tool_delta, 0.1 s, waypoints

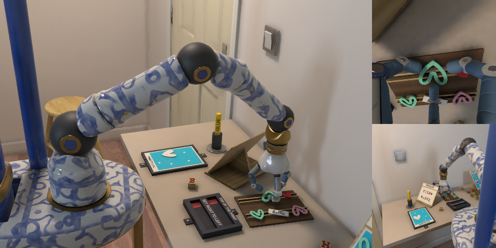R 272 748 1062, 0 100 0, 90 0 -43, 45, tips 0 -30 132, 26 15 133, -26 15 133. Camera 770, 1 44 90, 100 -3 0

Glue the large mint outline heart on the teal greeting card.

R496501507501500500500t500500500i500500500m500500500
